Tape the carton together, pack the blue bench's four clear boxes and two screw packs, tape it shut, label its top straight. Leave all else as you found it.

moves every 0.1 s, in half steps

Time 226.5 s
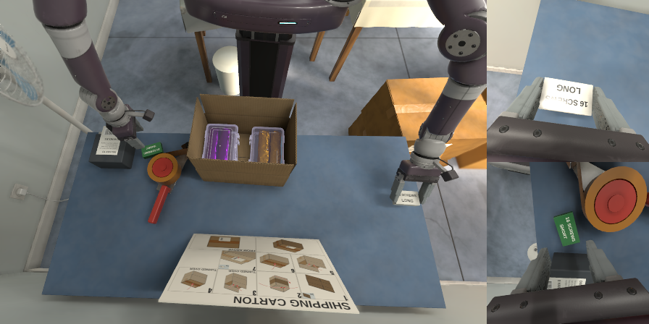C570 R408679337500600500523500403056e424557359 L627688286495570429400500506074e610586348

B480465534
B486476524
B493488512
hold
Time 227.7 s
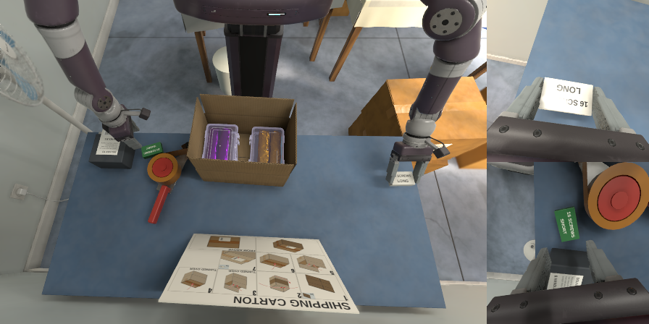C570 R405679337500600500529500404056e419557361 L626688299499571429400499501074e605586363

R491498507 L406436484506522506500
L386416481508528507500
L386414481506528506500
L391412483502528505500
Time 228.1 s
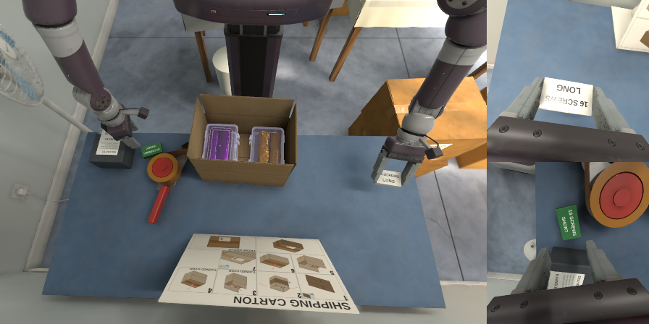C570 R404679338500600500529500404056e419557361 L603671295484574435402496519074e597568357

L395412487501528504500
L396408487499530502500
L396406487496530499500
L398404490494530498500
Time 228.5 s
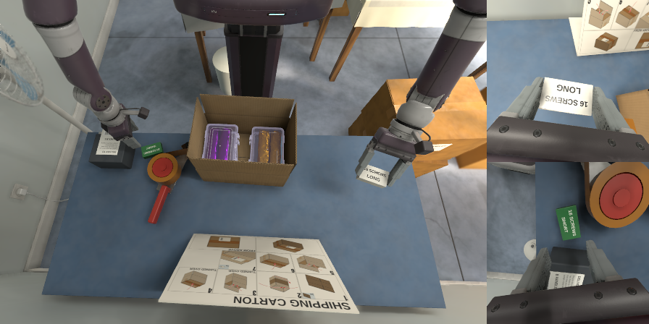C570 R404679338500600500529500404056e419557361 L581652292471573438408497539074e586549354

L399404492492528499500
L403408494490528499500
L405414494491530497500
L404422496491530497500
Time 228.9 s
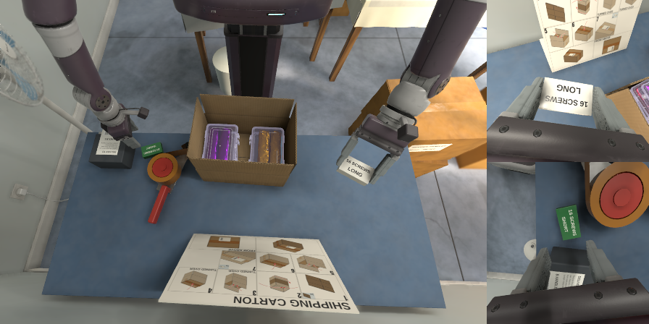C570 R404679338500600500529500404056e419557361 L560633291461570441418503557074e574534357

L404430501490530499500
L403440504490528499500
L402448508492530499500
L395458514494532500500
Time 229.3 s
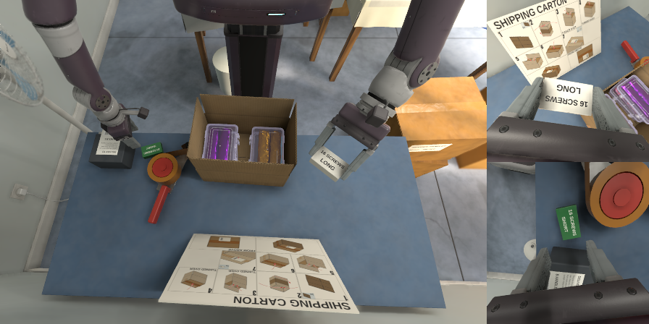C570 R404679338500600500529500404056e419557361 L542623292452568444429508570074e563525360

L388468523494534500500
L384480529496536499500
L383494538498538499500
L384510548502540501500
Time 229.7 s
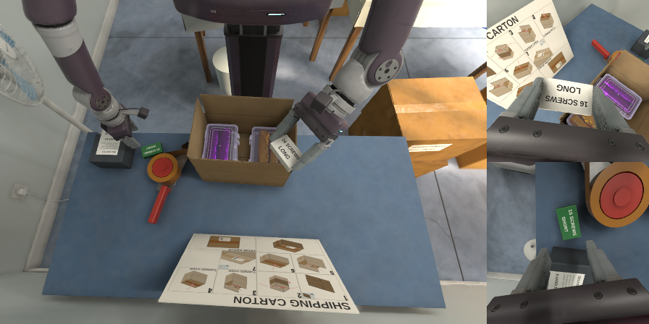C570 R404679338500600500529500404056e419557361 L515619299439567459453510587074e552522361

L384524559506540502500
L388536567508540501500
R501498503 L390542574509540499500
L396542580509540499500
